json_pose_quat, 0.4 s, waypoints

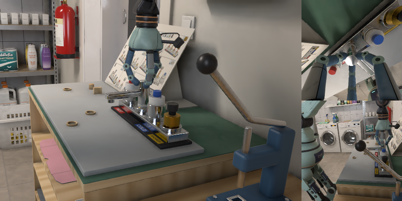R 596 -102 124, 0 0 -100, -92 -39 0, 24, tips 0 -21 145, 17 10 145, -16 11 145. Base. Camera 239 -889 325, 42 86 -28, 91 -42 5
{"arm": {"position": [0.596, -0.102, 0.124], "rotation": [0.000, -0.833, 0.554, 0.000], "gripper": 0.024, "thumb": [0.000, -0.021, 0.145], "index": [0.017, 0.010, 0.145], "middle": [-0.016, 0.011, 0.145]}, "base": [0.000, 0.000, 0.000]}

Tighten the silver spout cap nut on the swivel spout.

{"arm": {"position": [0.597, -0.101, 0.127], "rotation": [0.000, -0.711, 0.704, 0.000], "gripper": 0.026, "thumb": [0.000, -0.023, 0.145], "index": [0.019, 0.011, 0.146], "middle": [-0.019, 0.012, 0.145]}}
